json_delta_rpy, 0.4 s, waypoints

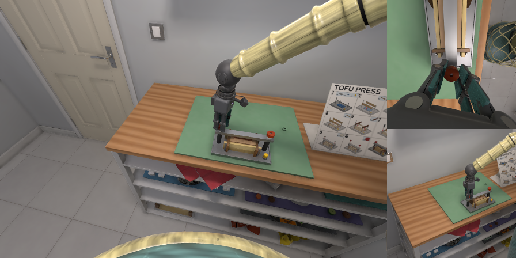R 681 -89 137, 0 0 -100, -88 47 -1, 28. Base. Camera 132 3 640, 72 3 -70, 5 -100 0

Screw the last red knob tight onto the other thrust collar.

{"arm": {"position": {"x": 0.1, "y": 0.7, "z": -0.9}, "rotation": {"roll": 0.3, "pitch": -0.2, "yaw": -53.7}, "grip": 0.24}, "base": {"forward": -0.1, "left": 0.0, "turn_left": 0.0}}
